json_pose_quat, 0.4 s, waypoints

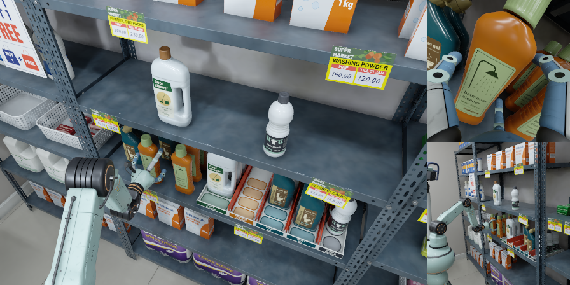R 659 212 135, 99 12 1, 12 -99 -3, 130, tips 0 -77 147, 62 35 147, -62 36 147. Base. Camera -39 -378 1071, 66 30 -69, 41 -91 0
{"arm": {"position": [0.659, 0.212, 0.135], "rotation": [0.050, -0.704, -0.032, -0.707], "gripper": 0.130, "thumb": [0.000, -0.077, 0.147], "index": [0.062, 0.035, 0.147], "middle": [-0.062, 0.036, 0.147]}, "base": [0.000, 0.000, 0.000]}

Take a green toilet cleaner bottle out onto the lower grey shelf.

{"arm": {"position": [0.608, 0.189, 0.134], "rotation": [0.043, -0.717, -0.030, -0.695], "middle": [-0.062, 0.035, 0.147]}}
